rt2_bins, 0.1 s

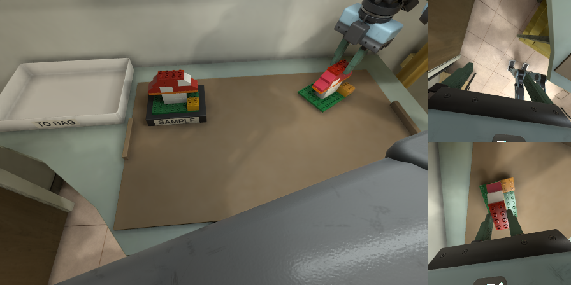R 502 -491 115, 1 0 -100, -97 -24 -1, 31. L 333 374 137, 0 0 -100, 0 -100 0, 110. Base. Head -20 58. Camera 193 -24 453, 50 -18 -85, -34 -94 0

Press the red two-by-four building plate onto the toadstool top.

0 128 128 127 128 128 128 158 128 128 128 128 128 128 0 128 128 128 128 128
